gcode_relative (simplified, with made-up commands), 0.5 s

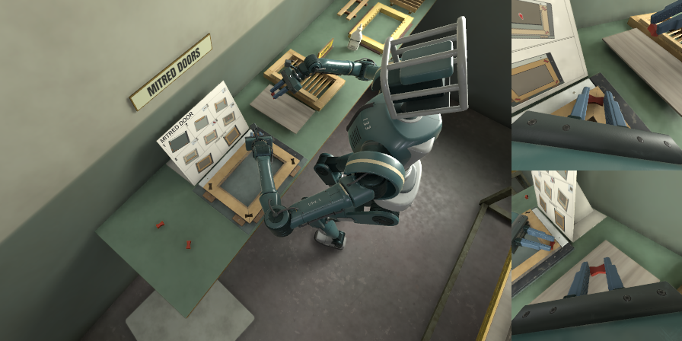R 513 -161 97, 59 54 -60, 68 -73 0, 27. L 515 46 37, 41 -68 -60, -86 -51 0, 27. Base. Camera 240 709 1131, 17 -41 -90, -92 -40 1

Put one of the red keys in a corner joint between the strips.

T1 G91 G1 X0.0 Y0.0 Z0.0 A0.0 B0.0 C0.0 S0.0
T2 G91 G1 X-0.7 Y0.9 Z5.3 A0.0 B0.0 C0.0 S42.1
